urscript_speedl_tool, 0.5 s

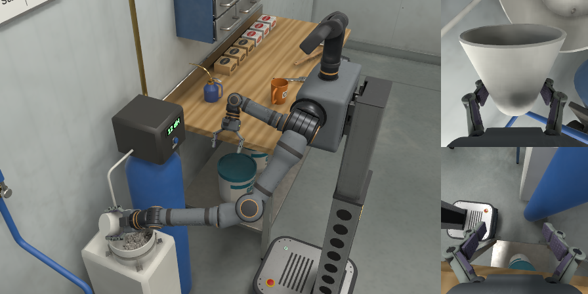R 9 1261 1504, -20 82 -54, -94 0 35, 106. L -422 1219 1040, -84 47 28, 11 65 -76, 82. Camera 2135, -1 64 77, 100 1 0

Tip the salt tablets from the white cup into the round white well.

speedl(in_tool([0.000, 0.000, 0.000, 0.00, 0.00, 0.00]), a=5) # right
rq_move(0) # right
speedl(in_tool([0.029, -0.049, -0.047, 0.19, 0.22, -0.41]), a=5) # left
rq_move(91) # left
